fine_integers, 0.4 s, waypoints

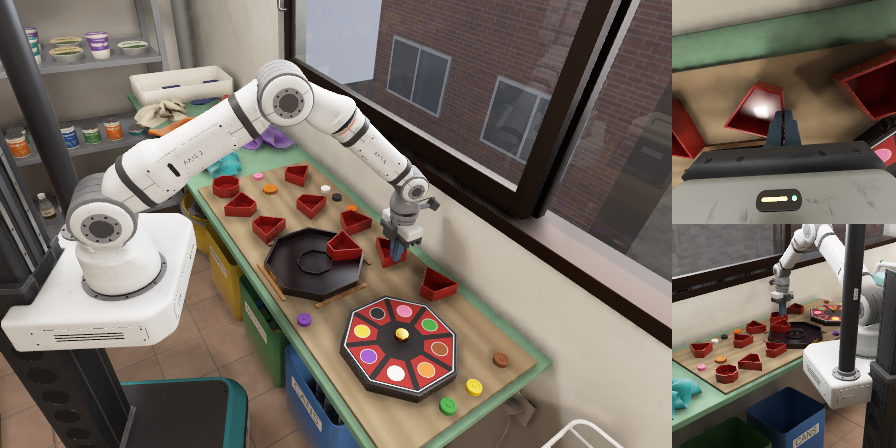R 685 124 866, 0 0 -100, 41 -91 0, 2. Base. Camera 397 -691 1601, 12 79 -61, 99 -10 6
68459,12441,86624,-30676,-6610,5,206,0,0,0

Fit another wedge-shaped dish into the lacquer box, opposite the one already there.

67731,12299,88754,-30776,-6480,72,0,-85,0,1
